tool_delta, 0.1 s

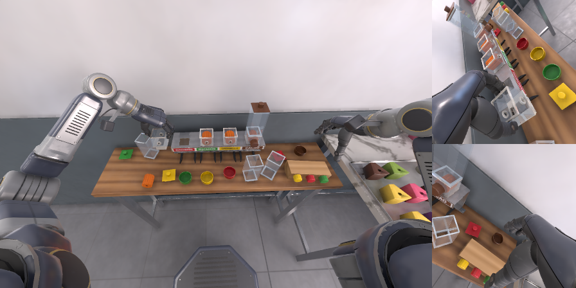R 370 375 325, 0 100 0, -4 0 100, 96, tips 15 -12 123, 21 106 124, 4 106 125, -13 107 122, -28 104 102. L -221 419 411, -10 98 18, -99 -8 -9, 51, tips 15 -12 124, 23 -78 125, 6 -78 125, -10 -41 57, -21 -40 52. Base. Camera 1420, 0 76 65, 100 0 0

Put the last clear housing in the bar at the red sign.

R500500500500500500500 L483458482498503504485t501478497i499510498m500511497r499499499l500500500 B500500500
